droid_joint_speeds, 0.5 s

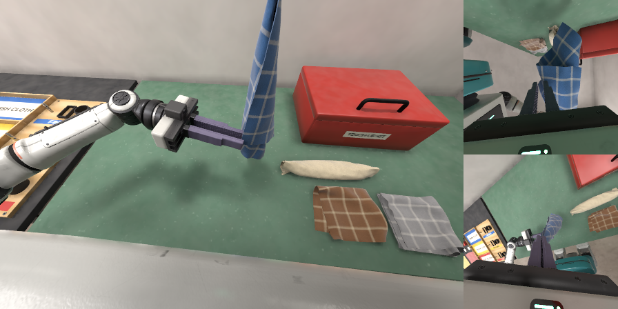R joints 131 16 -86 63 128 -104 -88, 447 -31 1247, 6 29 -95, -54 -79 -28, 2. L joints 47 53 -55 110 142 -53 -76, 378 15 998, -15 -98 -13, 99 -16 0, 15. Torso joints 310. Base. Head 6 54. Camera 142 7 1269, 58 6 -81, 10 -99 0

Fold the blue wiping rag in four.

[0.00, 0.00, 0.00, 0.00, 0.00, 0.00, 0.00, 1.00, -0.11, 0.16, 0.02, 0.27, -0.08, 0.35, 0.09, 0.79, 0.000, 0.000, 0.000, 0.000, 0.00, 0.00]
